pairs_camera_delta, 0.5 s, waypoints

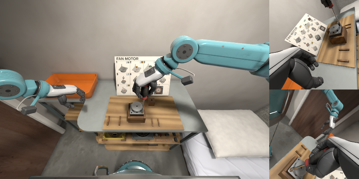R 43 24 404, 2 66 75, -100 4 -1, 18, tips 15 29 124, 23 61 125, 6 62 123. L -287 68 448, 1 69 73, -64 56 -52, 31, tips 15 -24 124, 24 -70 125, 6 -70 125. Base. Head 0 47. Camera 575, 0 -68 -73

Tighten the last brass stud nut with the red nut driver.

R: position x=+3 y=+2 z=+1 rotation rx=+0.0 ry=+41.0 rz=+44.2 grip=-16 thumb thumb_x=+2 thumb_y=+14 thumb_z=-4 index index_x=+0 index_y=-7 index_z=-2 middle middle_x=+0 middle_y=-6 middle_z=-2 | L: position x=+0 y=-1 z=+0 rotation rx=+0.2 ry=-0.7 rz=-0.3 grip=-1 thumb thumb_x=-1 thumb_y=+0 thumb_z=+0 index index_x=+0 index_y=+0 index_z=+0 middle middle_x=+0 middle_y=+0 middle_z=+0 | base forward=+0 left=+0 turn_left=+0.0 | head pan=+0.1 tilt=+0.1
